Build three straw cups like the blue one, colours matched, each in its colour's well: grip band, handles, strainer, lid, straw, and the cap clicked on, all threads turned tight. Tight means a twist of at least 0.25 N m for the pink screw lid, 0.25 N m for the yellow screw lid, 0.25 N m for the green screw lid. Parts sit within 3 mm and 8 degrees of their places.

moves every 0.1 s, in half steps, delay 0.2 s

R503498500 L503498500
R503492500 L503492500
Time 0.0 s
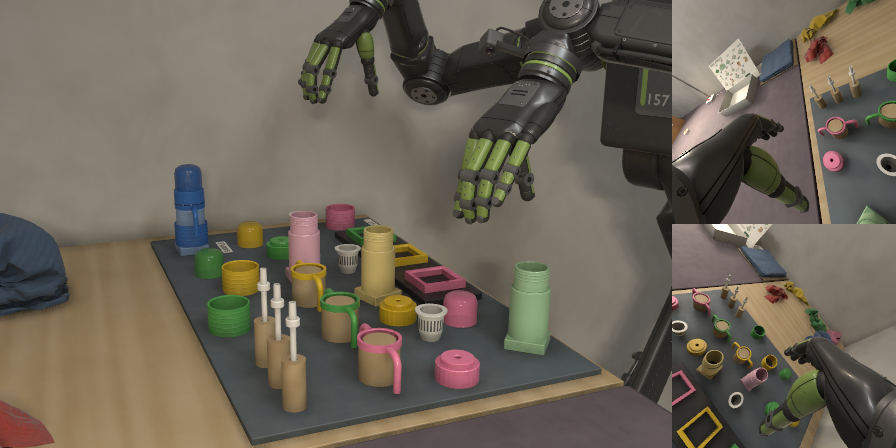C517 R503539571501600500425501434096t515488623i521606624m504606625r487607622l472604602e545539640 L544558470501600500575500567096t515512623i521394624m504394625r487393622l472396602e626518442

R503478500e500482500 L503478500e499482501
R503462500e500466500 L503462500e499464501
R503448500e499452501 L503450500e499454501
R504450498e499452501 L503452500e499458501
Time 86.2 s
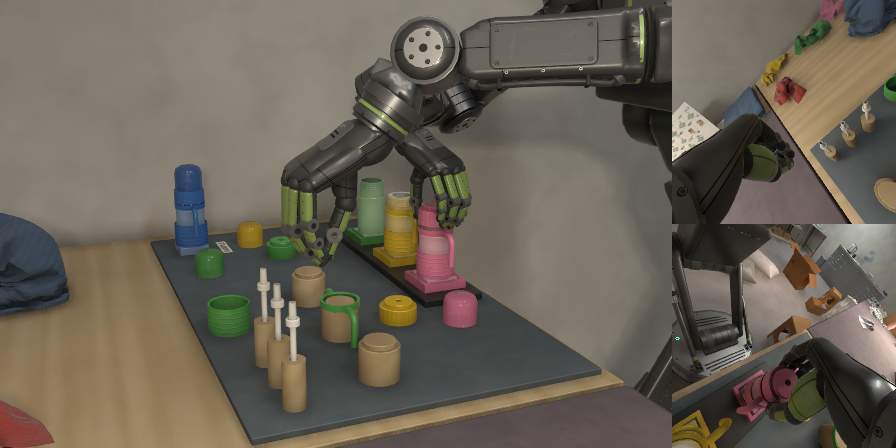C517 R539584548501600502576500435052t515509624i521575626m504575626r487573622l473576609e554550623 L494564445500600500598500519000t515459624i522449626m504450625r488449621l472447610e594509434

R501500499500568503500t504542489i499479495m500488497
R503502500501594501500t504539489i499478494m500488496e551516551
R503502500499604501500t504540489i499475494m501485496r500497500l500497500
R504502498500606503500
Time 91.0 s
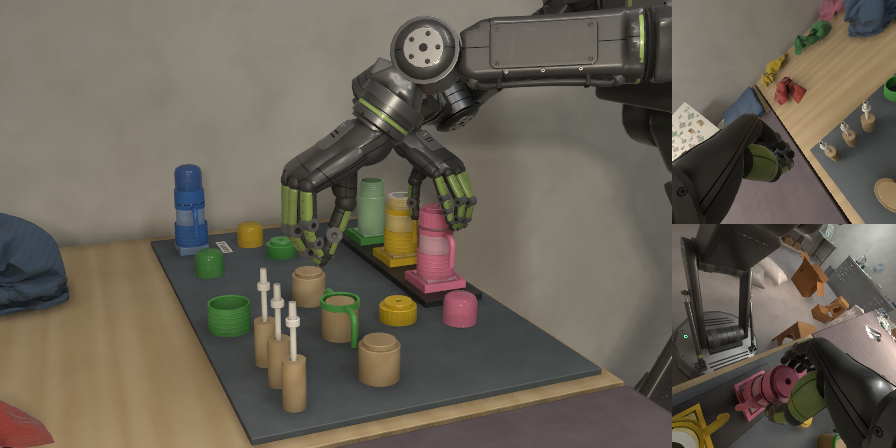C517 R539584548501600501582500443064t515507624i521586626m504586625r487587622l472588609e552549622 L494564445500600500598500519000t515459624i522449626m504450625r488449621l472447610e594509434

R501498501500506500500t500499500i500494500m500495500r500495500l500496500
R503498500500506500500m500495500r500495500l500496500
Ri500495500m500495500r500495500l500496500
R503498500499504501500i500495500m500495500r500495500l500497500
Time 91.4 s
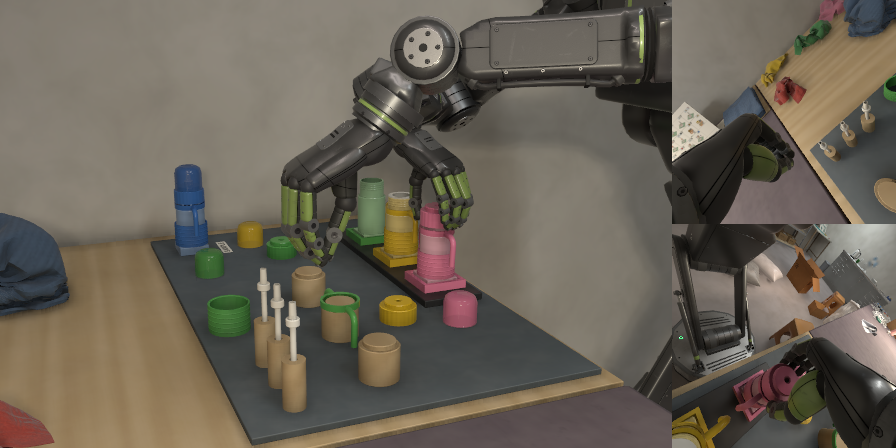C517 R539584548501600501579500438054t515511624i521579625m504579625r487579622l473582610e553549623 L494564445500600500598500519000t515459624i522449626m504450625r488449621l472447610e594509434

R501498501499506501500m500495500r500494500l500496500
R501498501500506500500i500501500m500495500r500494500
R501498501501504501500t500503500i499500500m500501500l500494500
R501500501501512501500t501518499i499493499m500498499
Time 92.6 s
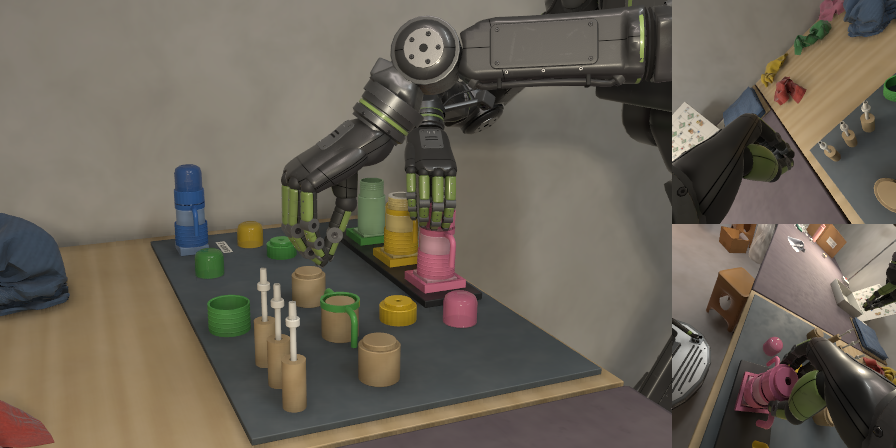C517 R539584548500600501496501400047t513513624i521575625m503574625r487568622l472570610e566553636 L494565445500600500598500519000t515459624i522449626m504450625r488449621l472447610e594509434

R504506496500606503500
R505506497500608503500
R504506498501608501500
R504506498501608501500
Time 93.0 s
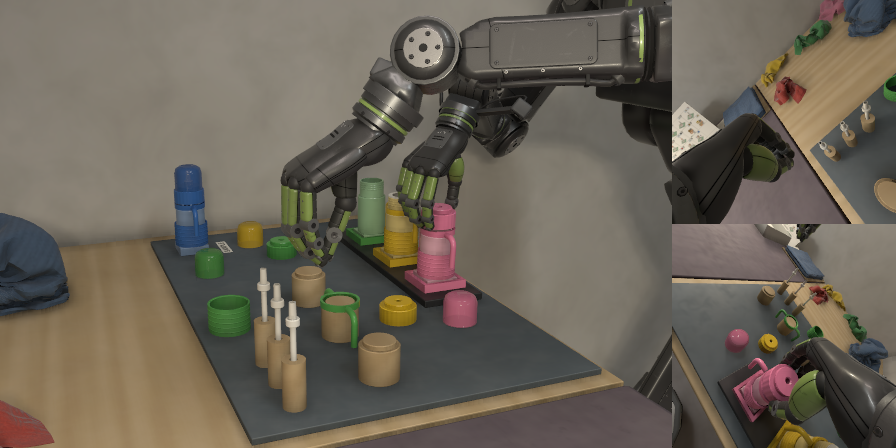C517 R539584548500600501425501433047t513514624i521575625m503575625r487568622l472569610e578563632 L494564445500600500598500519000t515459624i522449626m504450625r488449621l472447610e594509434

R504506498501608501500t508539489
R504504498501582501500
R505504497501540499500
R504506498501510499500
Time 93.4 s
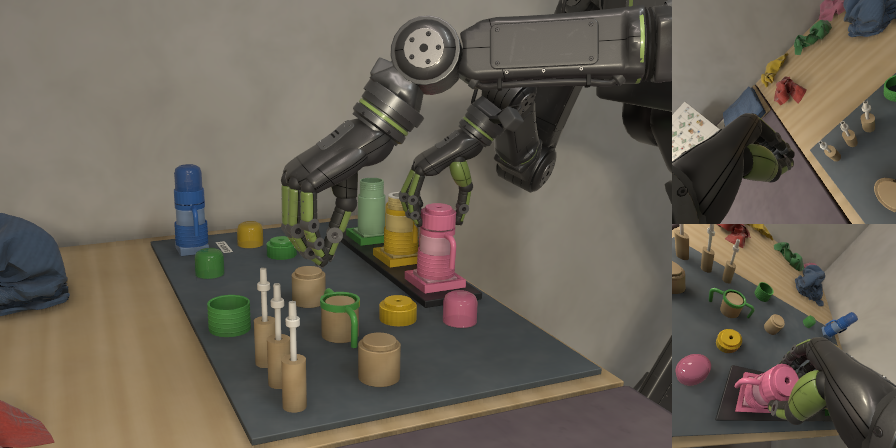C517 R538584547500600501401500512047t515514624i521576625m503575625r487568622l472569610e587576605 L494565444500600500598500519000t515459624i522449626m504450625r488449621l472447610e593509434

R504506501
hold
R501498501500500500500
hold
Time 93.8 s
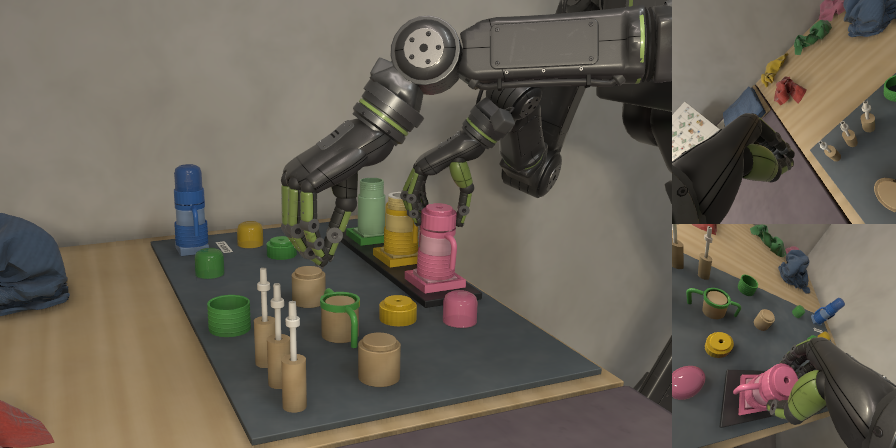C517 R538584548500600501401499516047t516514624i521576625m503574625r487568622l472569610e587577603 L494564445500600500598500519000t515459624i522449626m504450625r488449621l472447610e593509434

hold
Rt503540488
R501498501
hold
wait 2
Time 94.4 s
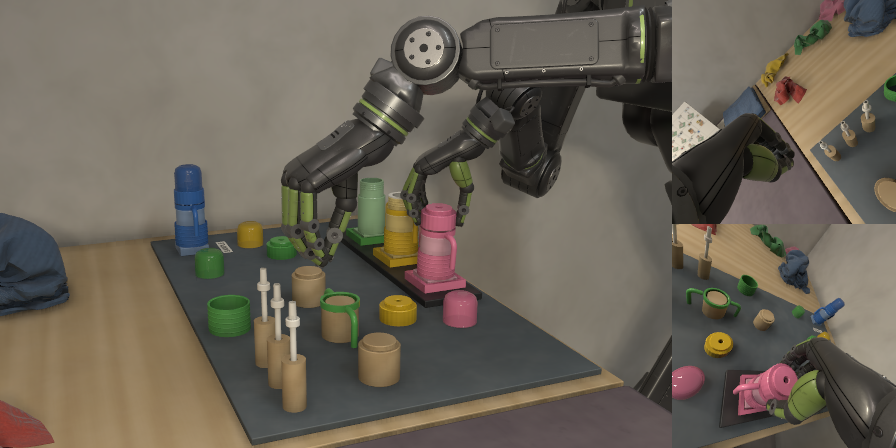C517 R538584548499600501401499516047t516514624i521576625m503574625r487568622l472569610e587577603 L494564445500600500598500519000t515459624i522449626m504450625r488449621l472447610e594509434

hold
R503502500500496500500t501521497i499487498m501493499
R504506498500490497500t500499500i500499500m500499500
R504506498500490497500t500498500i500502500m500502500r500502500l500502500
R503506500501492499500t500497500i501504500m500504500r500505500l500505500
R504504501501480499500t500492500i500510500m500510500r500515500l500516500
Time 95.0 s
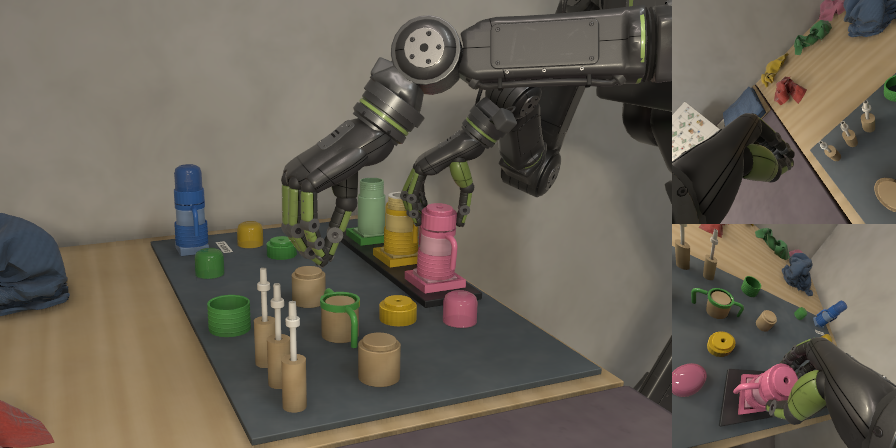C517 R538585547500600501401500512050t516511624i521577626m503575626r487568622l472570610e587576604 L494564445500600500598500519000t515459624i522449626m504450625r488449621l472447610e594509434

R504498501500460497500t499493500i500511500m500511500l501515500
R503496503499430499500t499497500i500505500m500507500r500512500
R502496504499404499500t499501500l500504500
R502496504500394497500t499502500l500503500e455444607
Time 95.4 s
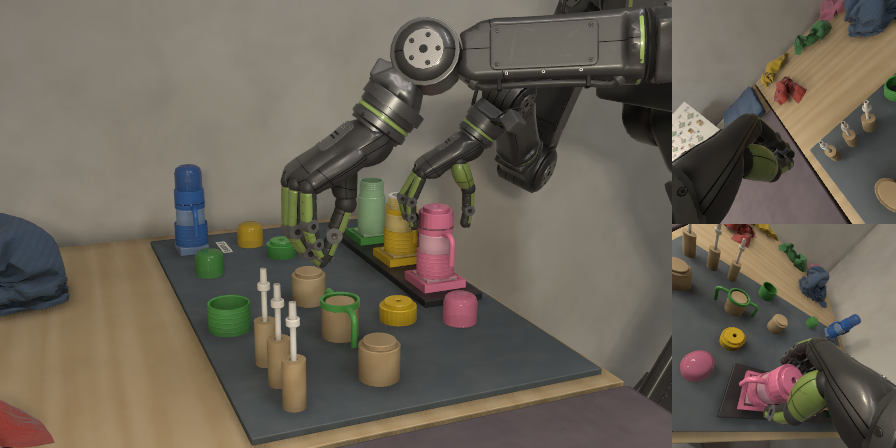C517 R539585547501600502402501480068t516505625i521588626m503587626r487583622l473586610e586574614 L494565444500600500598500519000t515459624i522449626m504450625r488449621l472447610e594509434

R503494503499392499500
R503496503499392499500t500501500
R500496503497392497500t500501500
R500496503498392496500e440446522
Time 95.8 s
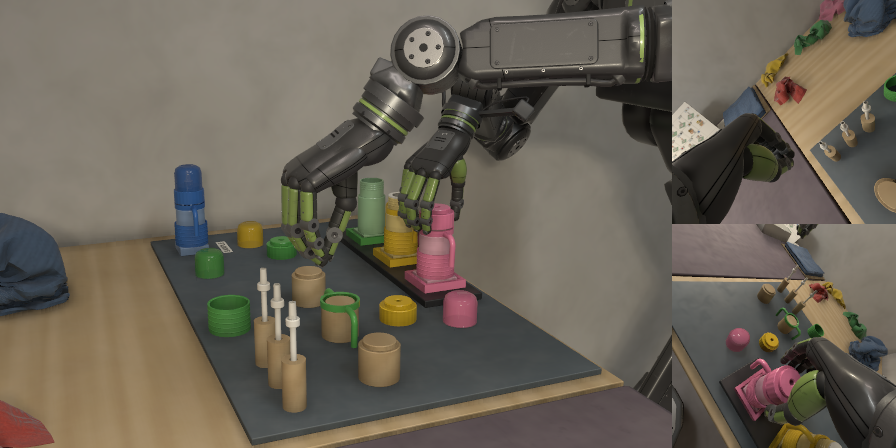C517 R539585547501600502439502421066t515506624i521587626m504587626r487586622l473588610e579565631 L494564445500600500598500519000t515459624i522449626m504450625r488449621l472447610e594509434

R500496503499394499500
R501496501499392499500
R500496500498392496500
R500496500498392496500
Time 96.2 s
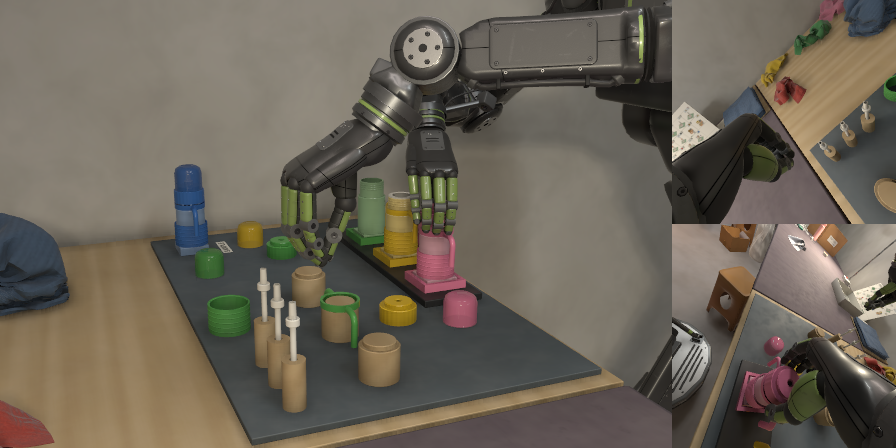C517 R539585548500600502516502401065t515507624i521587626m504587626r487586622l473588610e566553637 L494565445500600500598500519000t515459624i522449626m504450625r488449621l472447610e594509434

R501496501499398499500
R501496501500436500500
hold
R501498501500498500500
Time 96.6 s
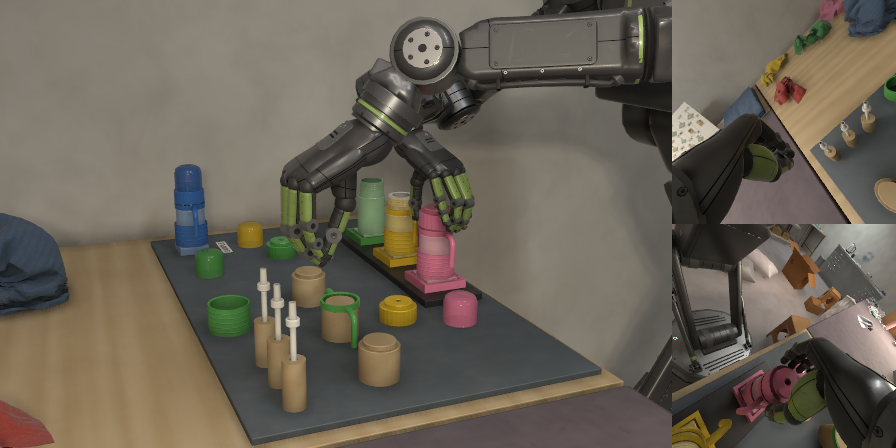C517 R539585548501600501580500440065t515507624i521587626m504587626r487586622l473588610e553549625 L494565445500600500598500519000t515459624i522449626m504450625r488449621l472447610e594509434

R501498501500500500500
hold
Rt500505500i500496500m500495500r500495500l499498500
R501498501500504500500l499498500
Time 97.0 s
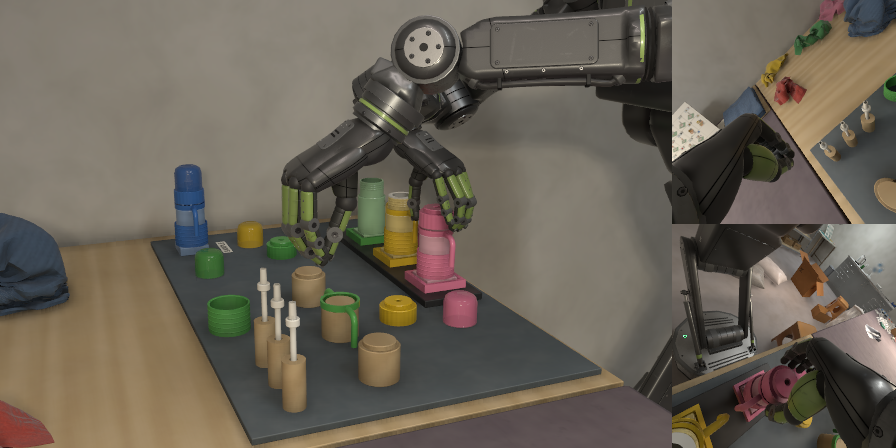C517 R539585548501600501582500443065t515507624i521587626m504587626r487586622l473588610e552549622 L494564445500600500598500519000t515459624i522449626m504450625r488449621l472447610e594509434

R501498501500508500500i500496500m500495500r500495500l499500499
R503498500500508500500t500499500i500495500m500495500r500495500l499502498
R503500500500506500500t500498500i500495500m500495500r500495500
R503500503500506500500i500495500m500494500r500495500
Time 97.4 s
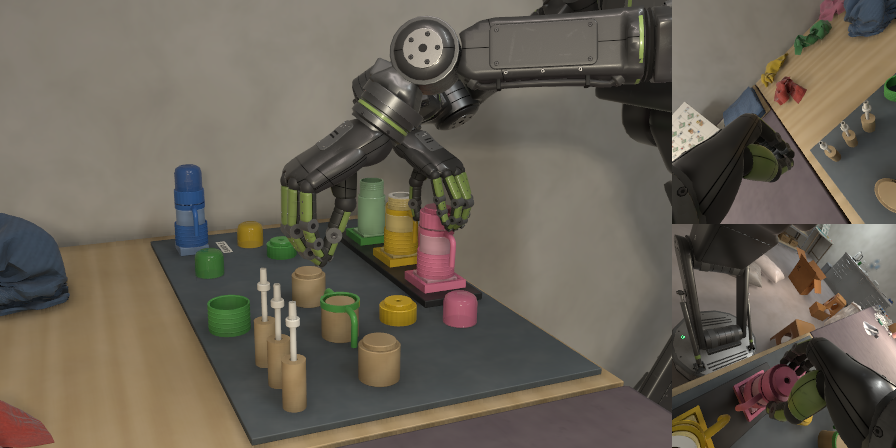C517 R539585548501600501580500440056t515511625i521582626m504581626r487581622l473583611e552549623 L494565445500600500598500519000t515459624i522449626m504450625r488449621l472447610e594509434

Ri500495500m500494500r500494500l500497499
R503498500500504503500i500494500m500494500r500494500l500494500
R501498499500506503500i500494500m501500500r500494499l500494500
R500498500500506500500t500501500i500499500m500499500r500495500l500493500
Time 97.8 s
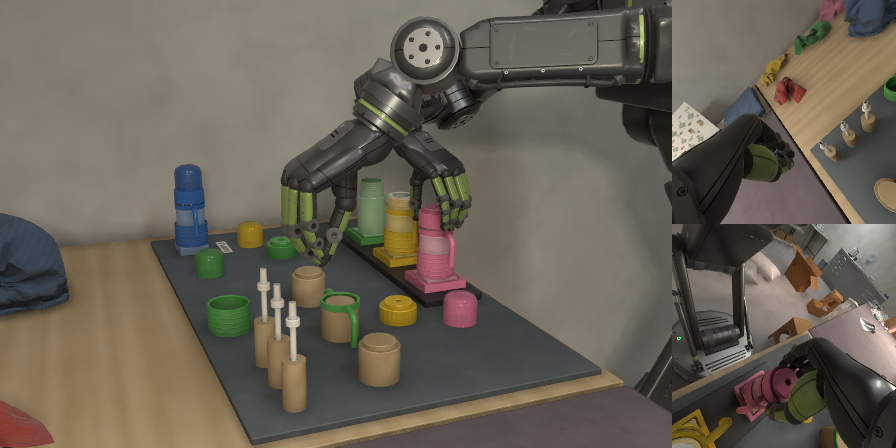C517 R539585548501600501578500437052t515508625i521576626m504575626r487574622l472583609e553549624 L494564445500600500598500519000t515459624i522449626m504450625r488449621l472447610e594509434

R501498501500506500500t501517499i499493499m500495499r500497500l500491500
R501500501500520500500t502532494i499486496m500491497
R501500501500540500500t504542490i499479494m501488496
R503500500501570501500t504539490i499478494m501487496e539512543
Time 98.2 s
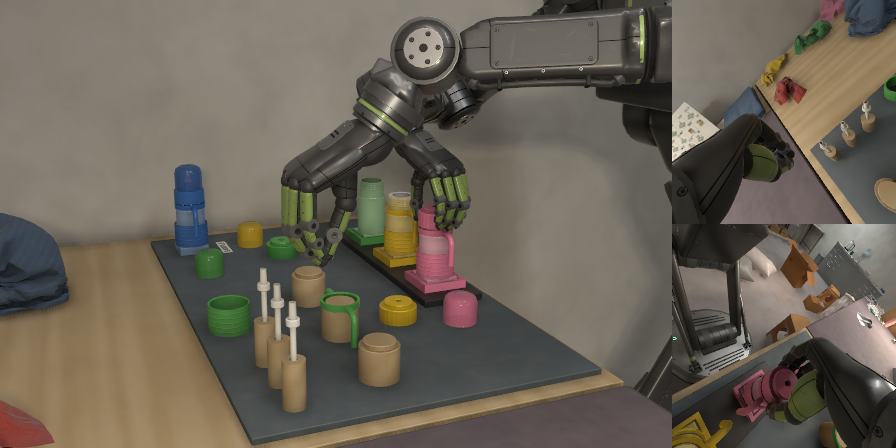C517 R539585548501600501574500432049t514510624i521574626m504574626r487568622l472573609e554549625 L494565445500600500598500519000t515459624i522449626m504450625r488449621l472447610e594509434

R503502500500594503500t504540489i499474493m501483495r500497500l500496500
R503502500500606503500
R504502498500608503500e557522535
R504504498500608503500
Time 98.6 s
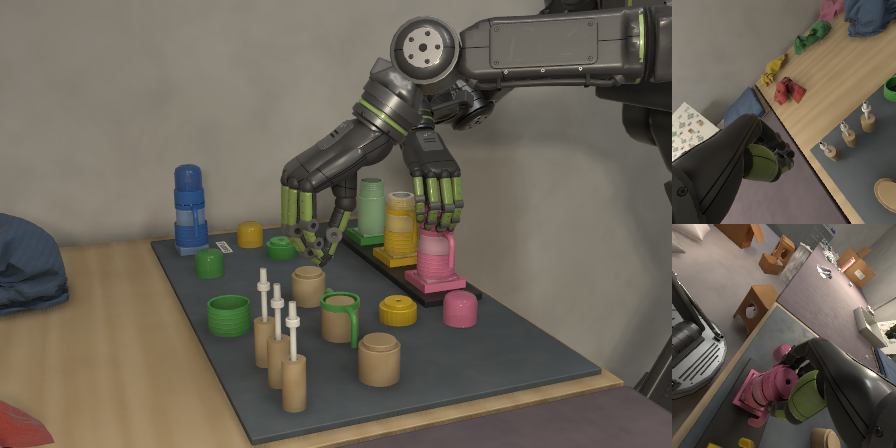C517 R539585548501600502524501403047t514513624i522574626m504574626r487566622l472568609e562551634 L494564445500600500598500519000t515459624i522449626m504450625r488449621l472447610e594509434

R504504498499602501500
R503502500500580500500t507540489i498476493
R504504498501554501500
R504504498501542501500
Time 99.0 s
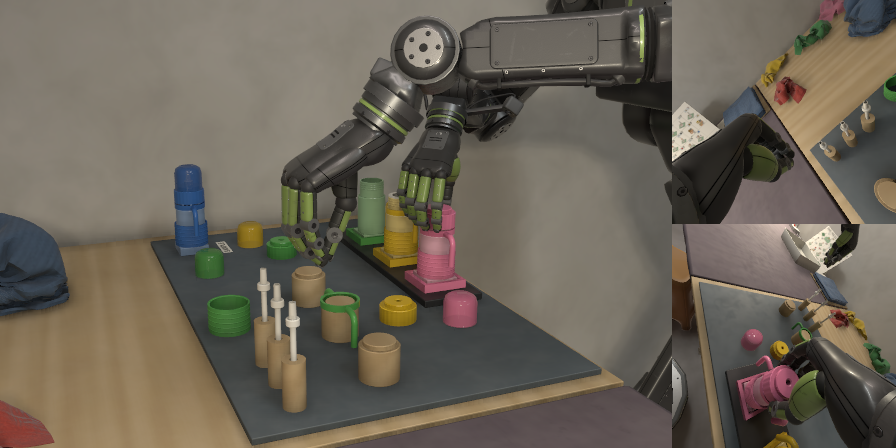C517 R539585548501600500450501413046t512512624i523573626m504574626r487565622l472567609e573557638 L494564445500600500598500519000t515459624i522449626m504450625r488449621l472447610e594509434

R504504498503538500500
R504504498503538500500
R504504498501538499500t507541488
R506504500501538499500
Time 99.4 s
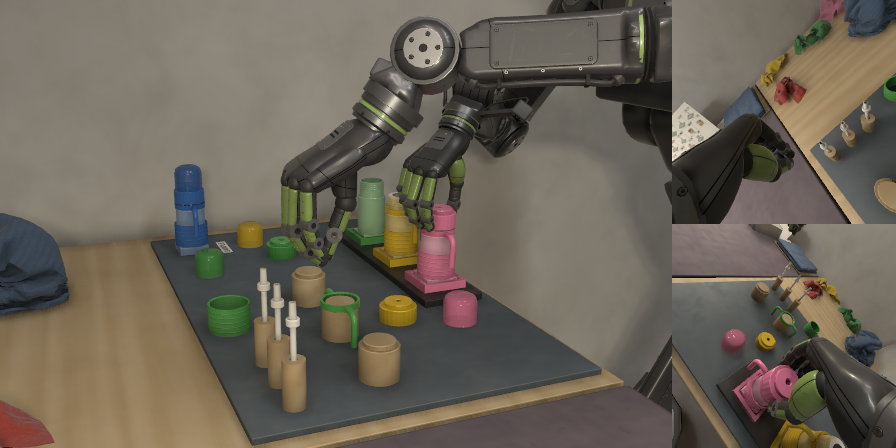C517 R539585548500600501425501434046t513512624i522573626m504574626r487565622l472567609e578563632 L494564445500600500598500519000t515459624i522449626m504450625r488449621l472447610e593509434

R506504500503538500500
R504504498501538501500
R504504498500538500500
R506504500501540499500
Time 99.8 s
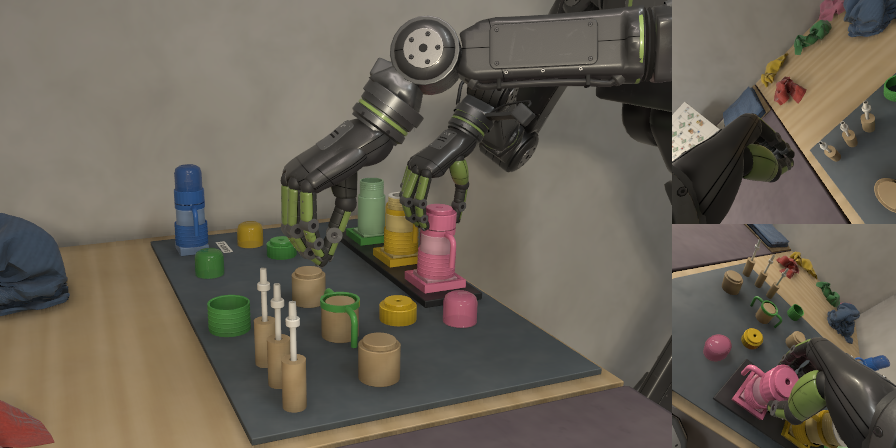C517 R538585548500600501409500459046t514513624i522574626m504574626r487565622l472567609e581569624 L494564445500600500598500519000t515459624i522449626m504450625r488449621l472447610e594509434

R506504500503540500500t508540489i497475493
R504504498503538500500
R504504498501538499500t511540489r501495498
R501498501500498500500t514540489r501494498
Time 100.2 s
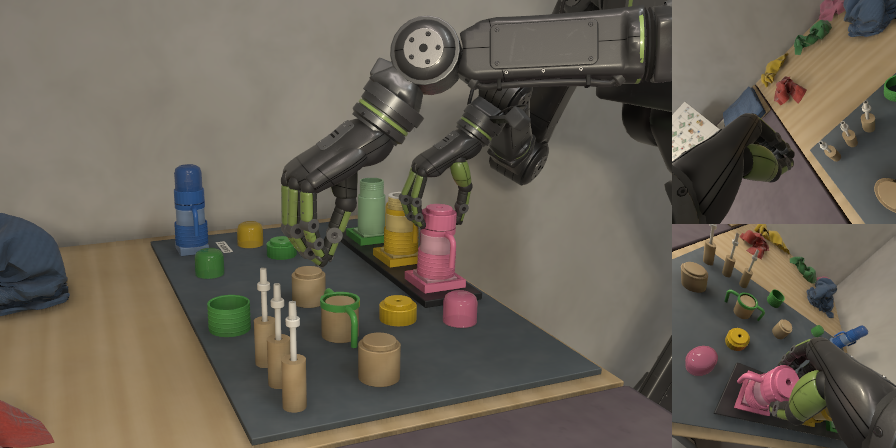C517 R538585547500600501400500490046t510513624i522573626m504575626r487566622l472567609e585574613 L494565445500600500598500519000t515459624i522449626m504450625r488449621l472447610e594509434

hold
Rt514541488
Rr500498499
hold
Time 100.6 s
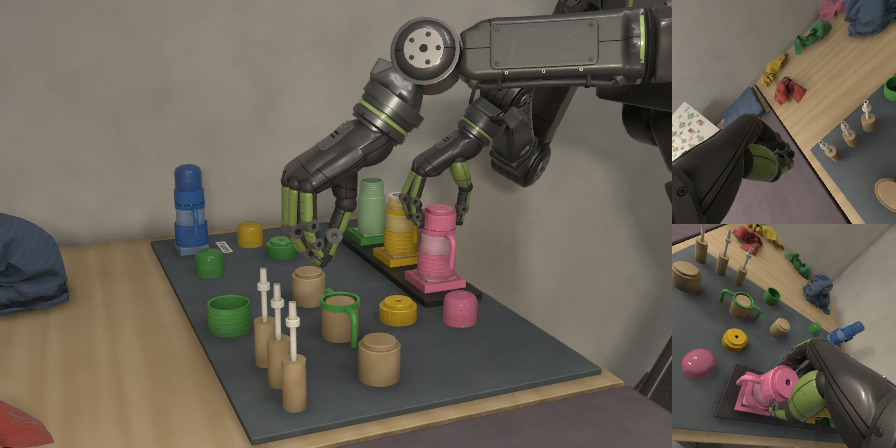C517 R538585548500600500401500488047t513512624i521573626m504574626r488564621l472567609e585574614 L494564445500600500598500519000t515459624i522449626m504450625r488449621l472447610e594509434

R503498500500502500500t511536491i499478494m500486496r500499500
Rt505515498i499491498m500494498r500499500
Rt500499500i500501500m500501500r500501500l500501500
R503496500t500497500i499503500m500503500r500503500l500503500
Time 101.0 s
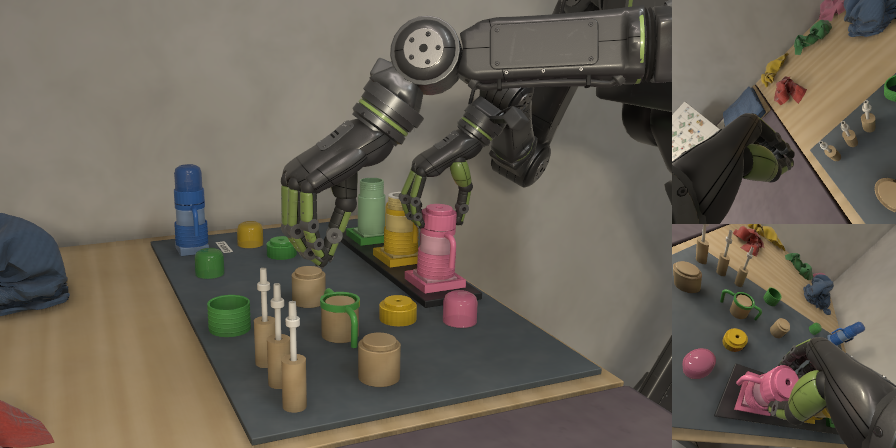C517 R538585547500600500401500488047t513512624i522574626m504574626r487564622l472567609e585574613 L494565444500600500598500519000t515459624i522449626m504450625r488449621l472447610e594509434

R503492500t501496500i500505500m500504500r500505500l500505500
R501478501t502491499i499513499m500513499r500518500l499519500
R501462501500500500500t502493499i500513499m500513499r500522500l500518501
R494454489500484500500t502497500i500508499m500508499l501513500
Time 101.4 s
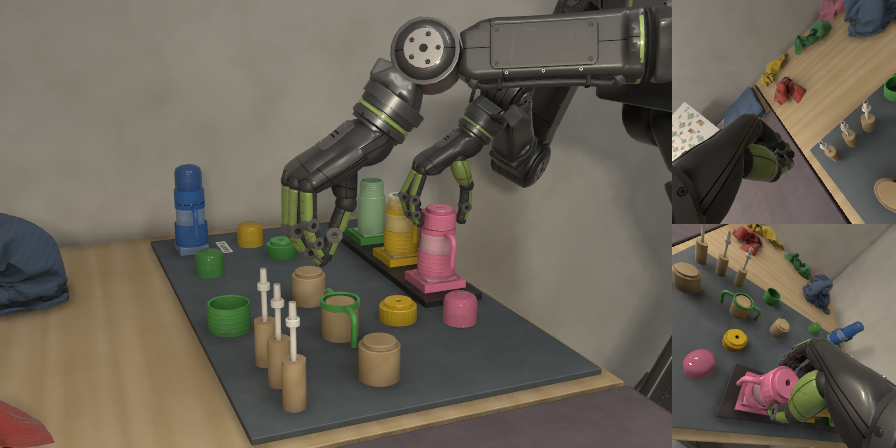C517 R538584547500600500401500489056t513508624i521578626m504579626r487569622l472571609e585574613 L494564445500600500598500519000t515459624i522449626m504450625r488449621l472447610e594509434

R486454474500464500500t501501501i500502500
R478464462500450500500l501503499
R472480453500440500500t500502500m500499500
R470494449500434500500
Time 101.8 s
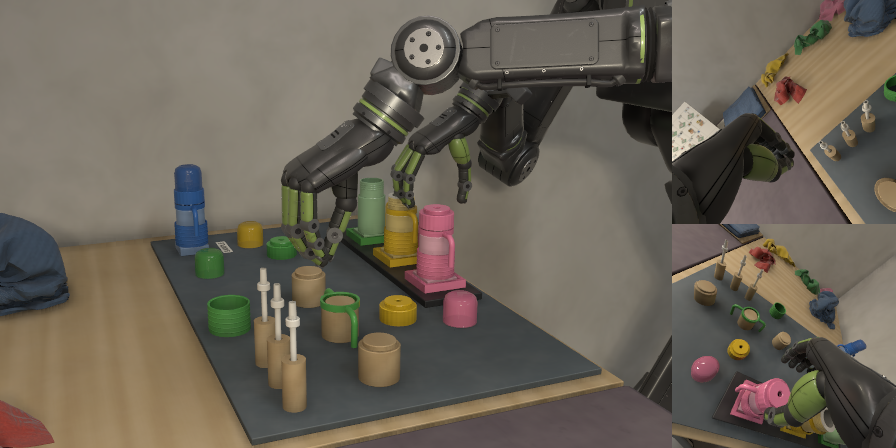C517 R536575543500600500404500471071t515503624i521589625m504589625r487589622l472588609e578572609 L494564444500600500598500519000t515459624i522449626m504450625r488449621l472447610e594509434

R472504451500432500500
R473514455500432500500
R475522459500434500500
R478530464499434499500
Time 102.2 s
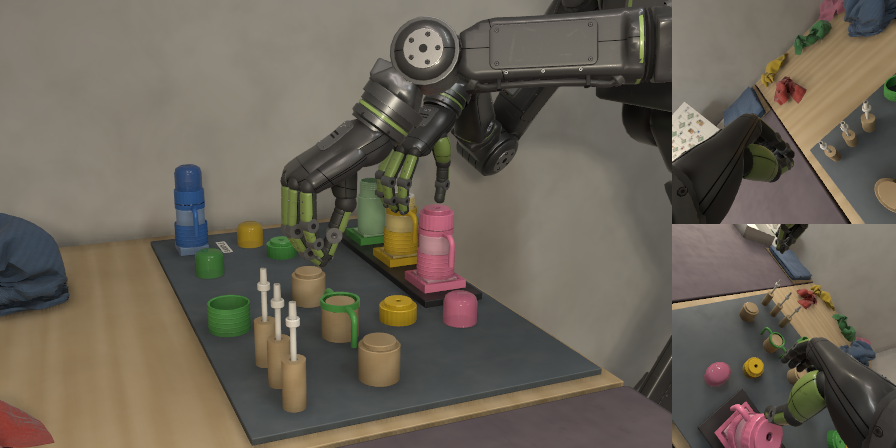C517 R529574532500600501430500429069t515505624i521588625m504588625r487589622l473591609e568567610 L494565445500600500598500519000t515459624i522449626m504450625r488449621l472447610e594509434

R481536470499434499500
R483542474499434499500
R486546477499432499500
R489552479499432501500
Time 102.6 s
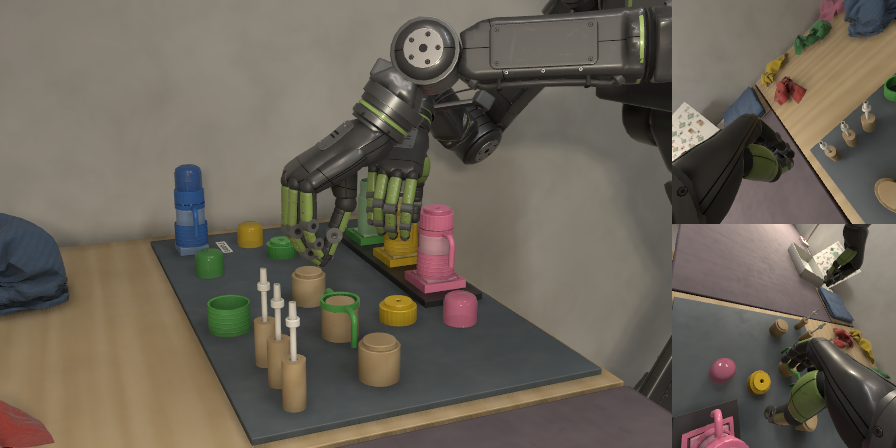C517 R525581524500600501473501404069t515505624i521588625m504588625r487589622l473591609e561562610 L494565445500600500598500519000t515459624i522449626m504450625r488449621l472447610e594509434

R492556485499434501500
R494558492500438500500
R497554495500446500500
R500544497499458501500
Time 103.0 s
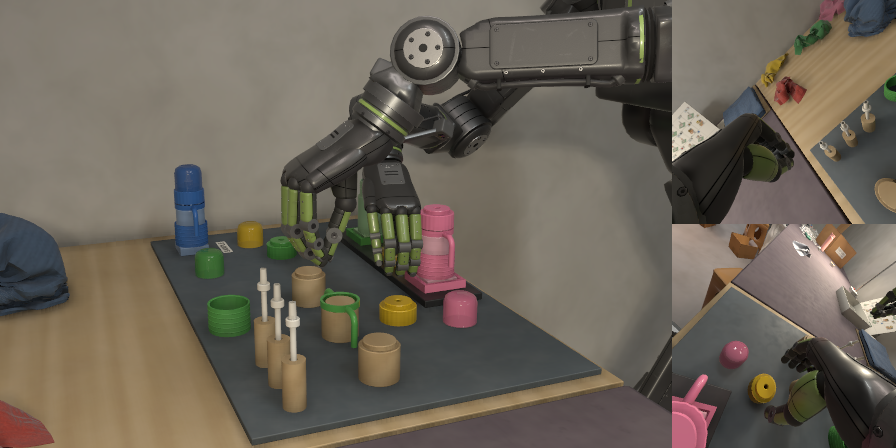C517 R522593520500600501524500403069t515505624i521588625m504588625r487589622l473591609e555558605 L494565445500600500598500519000t515459624i522449626m504450625r488449621l472447610e594509434

R500532500499472501500
R500518503500484500500
R501504501
hold
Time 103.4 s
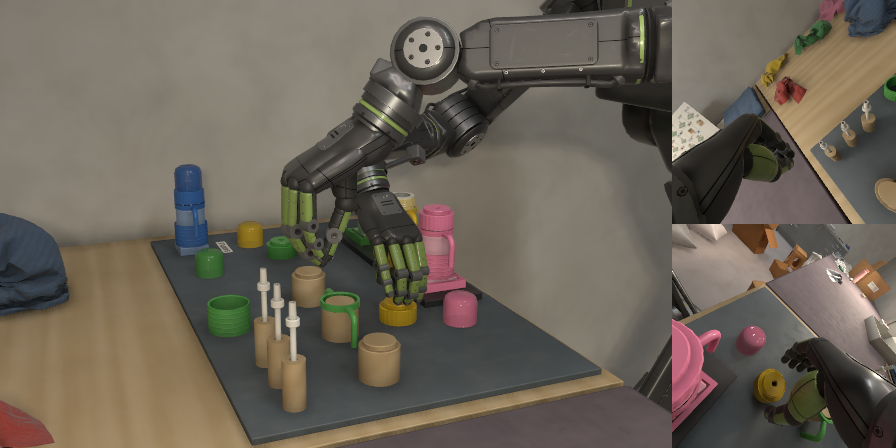C517 R522603519500600500550500413069t515505624i521588625m504588625r487589622l473591609e552556598 L494565444500600500598500519000t515459624i522449626m504450625r488449621l472447610e594509434

hold
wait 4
R506510503t500506500i500494500m500495500r500495500l500495501
R507524501
R507530501t500506500i500494500m500495500r500495500l500496500
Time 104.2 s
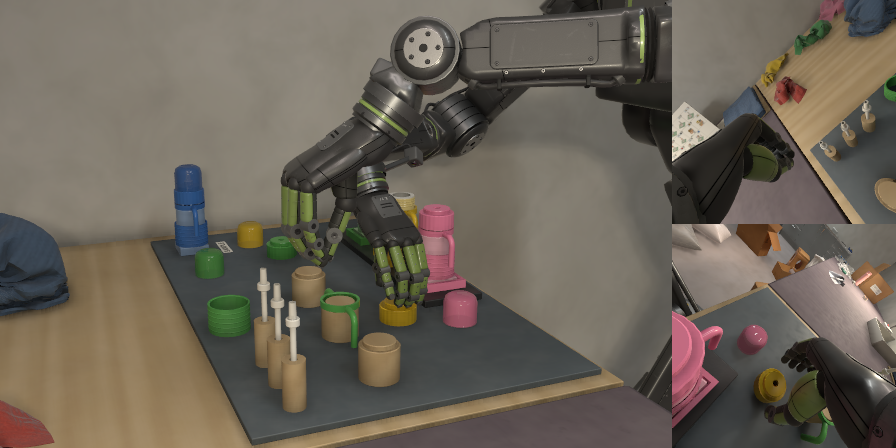C517 R522603519500600500551500414068t515505624i521588625m504588625r487589622l473591609e552556597 L494565444500600500598500519000t515459624i522449626m504450625r488449621l472447610e594509434

R504528501t500505500i500495500m500495500r500495500l500497500
R501518501t500504500i500495500m500495500r500495500l500497500
R501508501t500504500i500495500m500495500r500495500l500496500
Rt500499500i500499500m500495500r500495500
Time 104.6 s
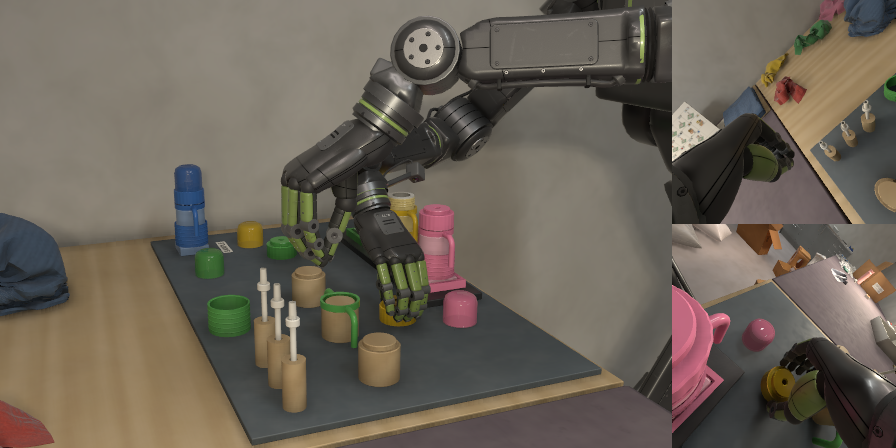C517 R522610519500600500551500414053t515513624i521580625m504581625r487582622l473584610e554557596 L494565444500600500598500519000t515459624i522449626m504450625r488449621l472447610e594509434

Rt500501500m501500500r500494500l500495500
Rt501516498i500493499m500498499l500495500
Rt502532494i499485498m500494499
Rt503540489i499479496m500489498
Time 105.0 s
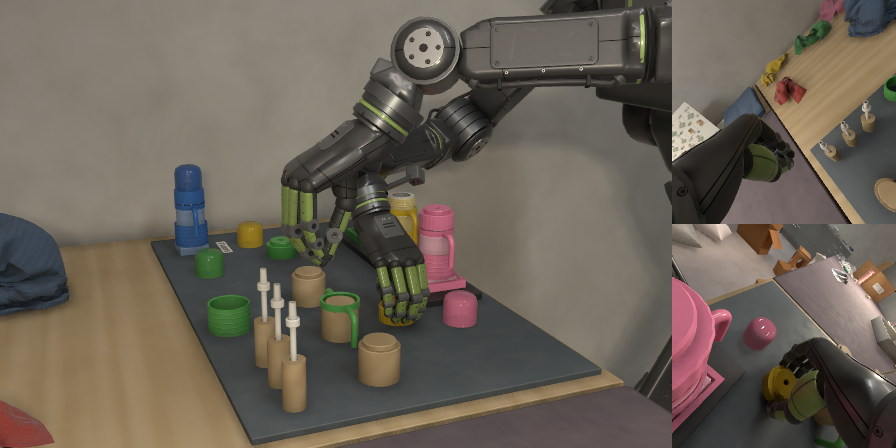C517 R522610519500600500551500414050t515514624i521578625m504579625r487574622l473578610e554558596 L494564444500600500598500519000t515459624i522449626m504450625r488449621l472447610e594509434

Rt503537489i499478495m501488497
R501496501t503537488i499475494m501485496r500498500l500497500
R501476501
R501450501r500498500
R502422507500490500500
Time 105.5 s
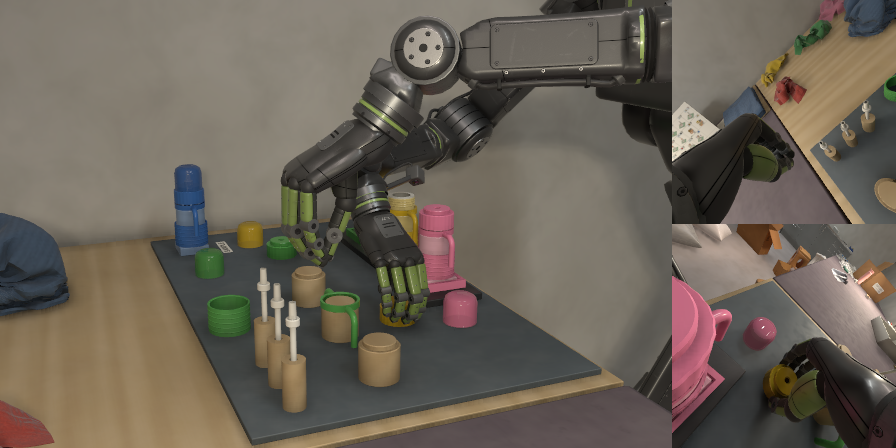C517 R522610519500600500551500414047t515518624i521579625m504580625r487573622l473575610e554558596 L494565445500600500598500519000t515459624i522449626m504450625r488449621l472447610e594509434

R504402520500478500500
R505394542500466500500
R507398565500456500500
R508414587500450500500e470454540
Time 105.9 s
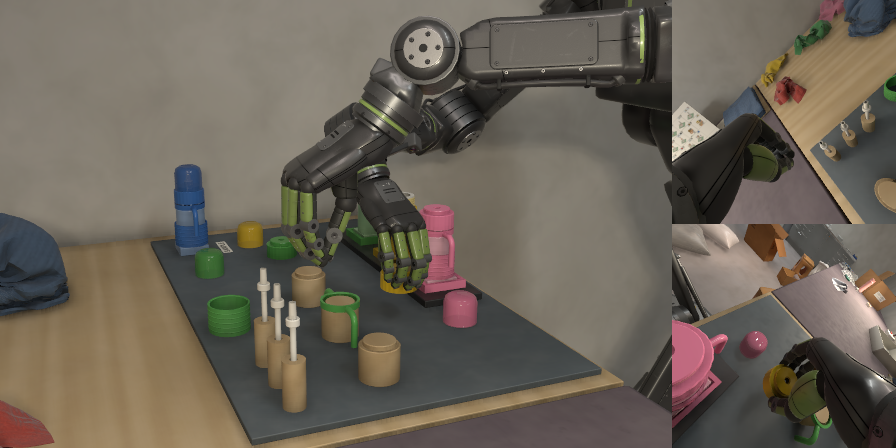C517 R523595521500600500557500418047t515518624i521579625m504580625r487572622l473573610e550554598 L494565445500600500598500519000t515459624i522449626m504450625r488449621l472447610e594509434

R509428604501448499500e467438561
R509444613501446499500e468422578
R510458618501446499500e476416584
R510472624501448499500e489418584
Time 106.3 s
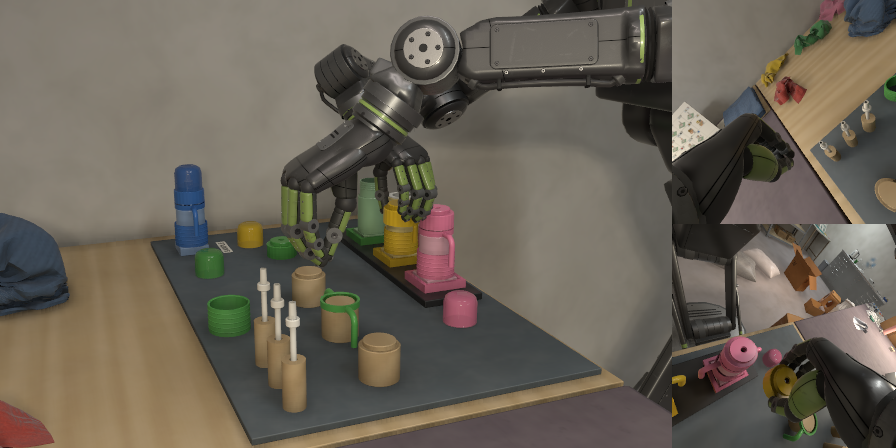C517 R524576539499600500583501444047t515518624i521579625m504580625r487572622l473573610e543543609 L494564444500600500598500519000t515459624i522449626m504450625r488449621l472447610e594509434

R510486624501450499500e500422581
R509506613501456499500e511440569
R508522596501464499500e514460550
R506530562501476499500e512482529
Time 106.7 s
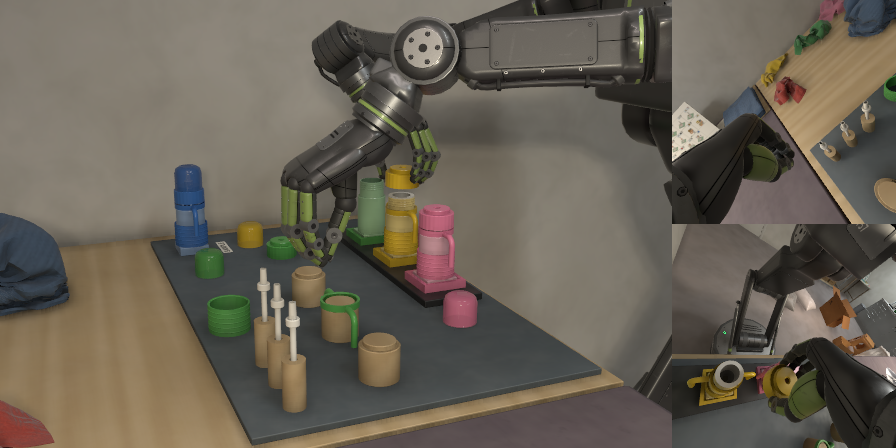C517 R526570565499600500598501480046t515518624i521579625m504580625r487572622l473573610e541525628 L494565445500600500598500519000t515459624i522449626m504450625r488449621l472447610e594509434

R505532531501486499500
R503520511
R501504501500498500500
R501498499
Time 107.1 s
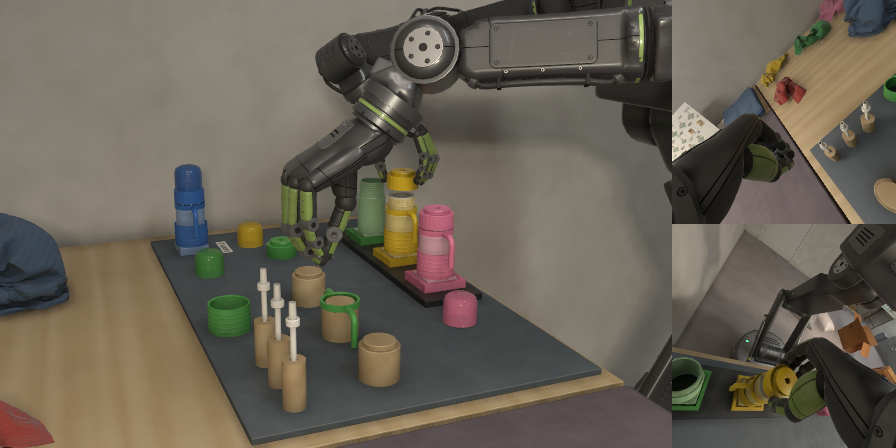C517 R527576580500600500600500500046t515518624i521579625m504580625r487572622l473573610e544521636 L494564445500600500598500519000t515459624i522449626m504450625r488449621l472447610e594509434

hold
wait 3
R503496497
hold
hold
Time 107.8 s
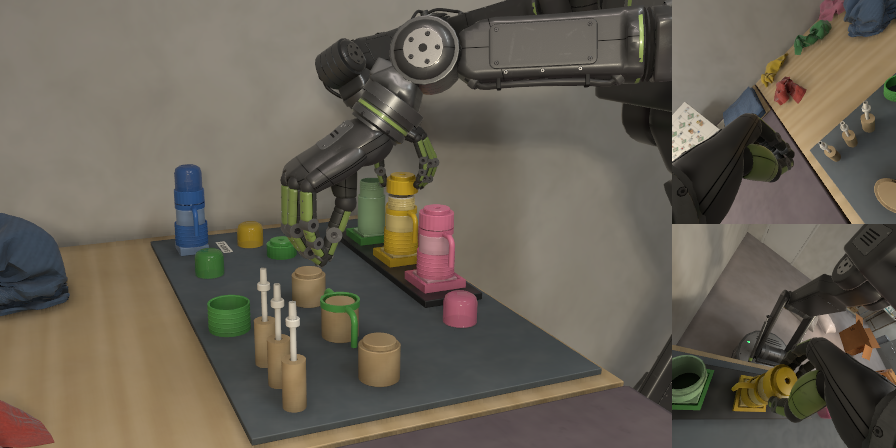C517 R527577580500600500600500501046t515518624i521579625m504580625r487572622l473573610e544521636 L494564445500600500598500519000t515459624i522449626m504450625r488449621l472447610e594509434

R503498500
hold
R501500501
R501504501500500497500
R500508500
R500512500
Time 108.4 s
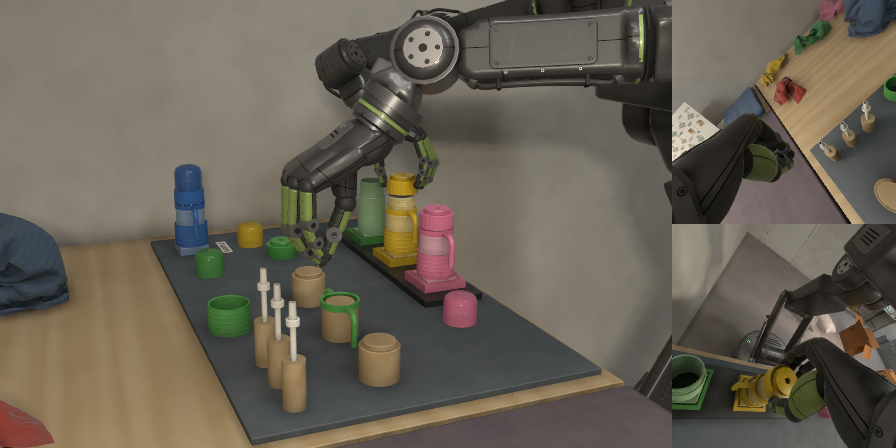C517 R527577580500600500600500501046t515518624i521579625m504580625r487572622l473573610e544521636 L494564445500600500598500519000t515459624i522449626m504450625r488449621l472447610e594509434

R501514501
R503514500
R503510500
R503506500
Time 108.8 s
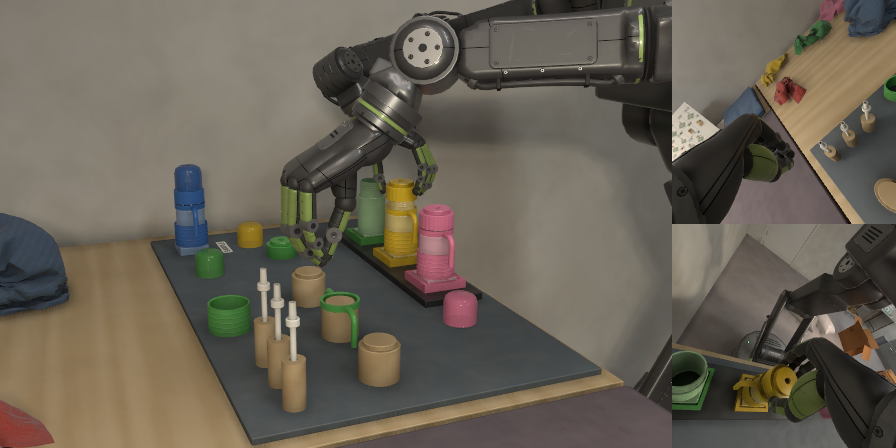C517 R527581580501600500600499501046t515518624i521579625m504580625r487572622l473573610e544523635 L494564445500600500598500519000t515459624i522449626m504450625r488449621l472447610e594509434

R503502500500510500500
R503500500500526500500
R504502501500552500500
R504502501499582501500
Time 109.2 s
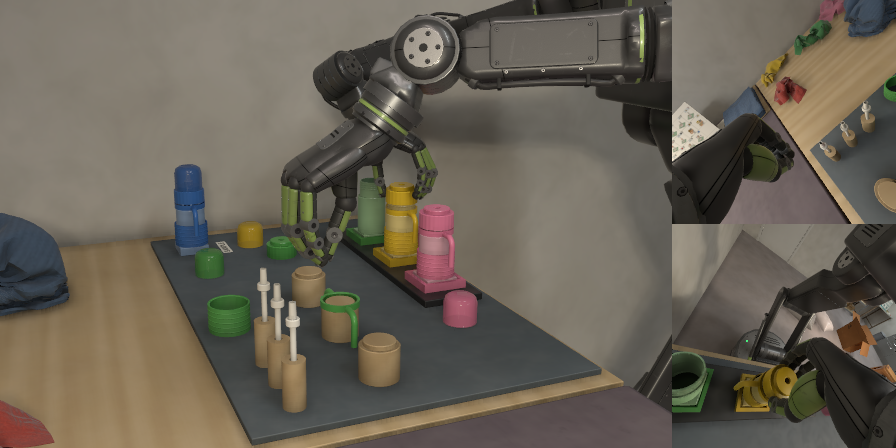C517 R527582580501600500600499495046t515518624i521579625m504580625r487572622l473573610e545523635 L494564445500600500598500519000t515459624i522449626m504450625r488449621l472447610e594509434

R504502501499584501500
R504502501500564500500
R503500500500544500500e520484529
R503500500500538500500t503537488i500475494m500484496r501494499
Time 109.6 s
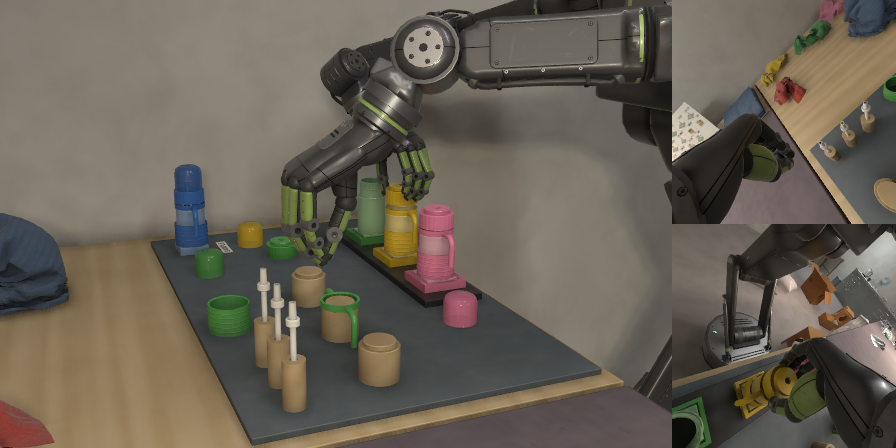C517 R527582580500600499581499442046t514518624i521579625m504580625r487572622l473573610e553521647 L494564445500600500598500519000t515459624i522449626m504450625r488449621l472447610e594509434

R503502500500536500500
R503502500499536501500r500497499
R504502501500552503500r500500499
R504502501501580501500
